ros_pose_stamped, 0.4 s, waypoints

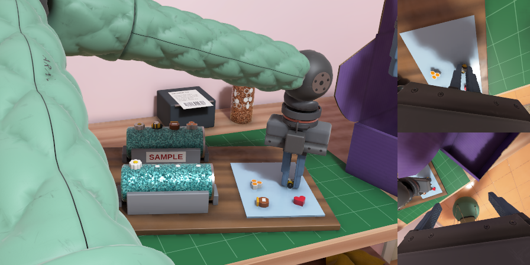R 730 -123 1073, 0 0 -100, 0 -100 0, 110. L 778 65 832, 0 0 -100, -32 -95 0, 11. Camera 29 249 1276, 90 0 -43, 1 -100 4
right_pose: {position: {x: 0.7298, y: -0.1231, z: 1.0730}, orientation: {x: 1.000, y: 0.000, z: -0.001, w: 0.001}}
right_gripper: {position: 0.1100}
left_pose: {position: {x: 0.7784, y: 0.0653, z: 0.8316}, orientation: {x: -0.987, y: 0.162, z: 0.002, w: 0.001}}
left_gripper: {position: 0.0115}

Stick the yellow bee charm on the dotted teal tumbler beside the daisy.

right_pose: {position: {x: 0.7297, y: -0.1231, z: 1.0731}, orientation: {x: 1.000, y: 0.000, z: -0.001, w: 0.001}}
left_pose: {position: {x: 0.7738, y: 0.0846, z: 0.8759}, orientation: {x: -0.997, y: 0.077, z: 0.001, w: 0.001}}
left_gripper: {position: 0.0000}
